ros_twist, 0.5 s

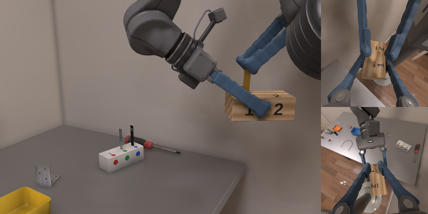R 241 317 344, -13 69 -71, 98 17 0, 24. L 243 304 266, 14 -81 -57, -99 -17 0, 59. Camera -380 412 431, 95 12 -28, 12 -99 0

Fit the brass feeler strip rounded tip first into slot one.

right_twist: {linear: {x: 0.000, y: 0.000, z: 0.000}, angular: {x: 0.00, y: 0.00, z: 0.00}}
right_gripper: {position: 0.024}
left_twist: {linear: {x: 0.013, y: 0.084, z: -0.079}, angular: {x: 0.00, y: 0.00, z: 0.26}}
left_gripper: {position: 0.049}
